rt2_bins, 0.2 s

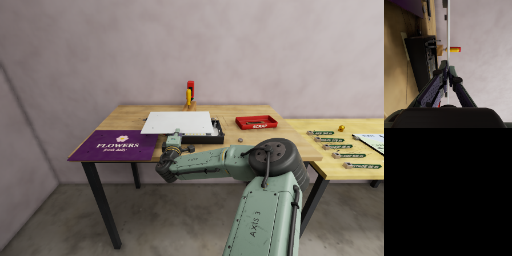R 959 55 102, 100 -7 3, -3 0 100, 3. Base. Camera 248 -1 513, 88 -1 -48, -1 -100 0

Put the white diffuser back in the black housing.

0 140 96 128 128 128 127 255 128 128 128
